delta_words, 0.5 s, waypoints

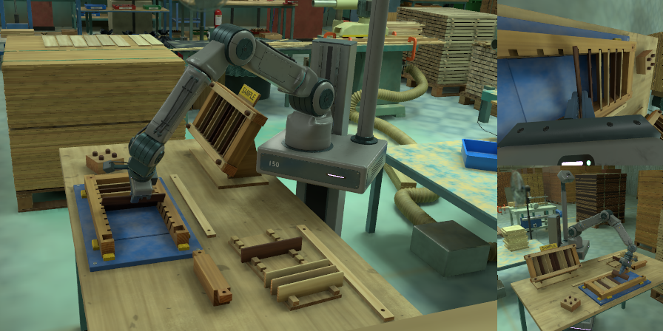R -292 659 1471, -26 82 52, -28 -57 77, 6. Base. Camera 754, 1 35 94, 100 -4 0

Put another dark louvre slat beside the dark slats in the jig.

R left 3 down 19 away 13 cw 1 close 6 B500500500
